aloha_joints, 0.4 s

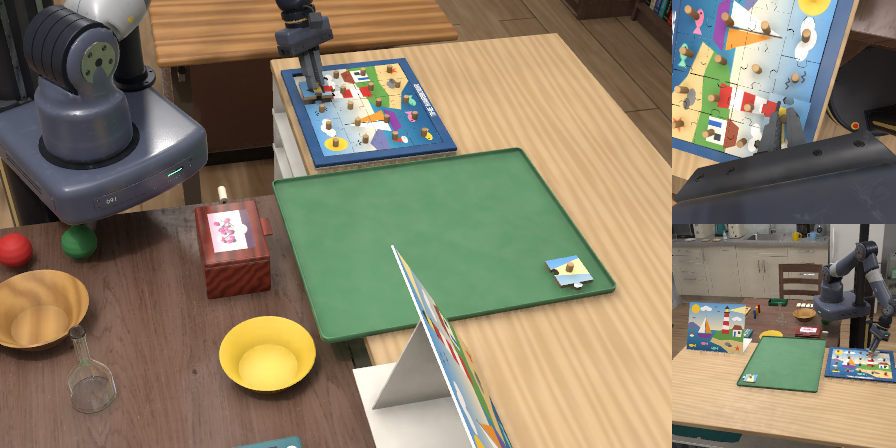R joints -102 62 73 -28 52 -62, 38 517 51, 37 1 -93, 4 -100 0, 11. Torso joints 584. Base. Camera 1191 -486 1011, -55 51 -66, 66 75 3
[-1.772, 1.075, 1.282, -0.485, 0.907, -1.082, 0.10, 0.584, 0.000, 0.000, 0.000]

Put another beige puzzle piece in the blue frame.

[-1.773, 1.099, 1.277, -0.493, 0.890, -1.070, 0.00, 0.584, 0.000, 0.000, 0.000]
